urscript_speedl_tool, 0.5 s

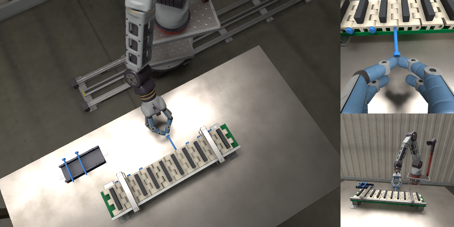R -29 1035 242, 34 70 -63, -88 0 -48, 0, tips 18 -6 145, 18 7 146, -18 23 146, -18 -23 147. Base. Camera 1091, 0 96 28, 100 0 0

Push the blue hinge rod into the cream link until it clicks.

speedl(in_tool([0.066, -0.004, 0.061, 0.00, 0.00, 0.00]), a=5)
rq_move(255)
set_thumb([0.000, 0.000, 0.000])
set_index([0.000, 0.000, 0.000])
set_middle([0.000, 0.000, 0.000])
set_ring([0.000, 0.000, 0.000])
set_base([0.000, 0.000, 0.000])
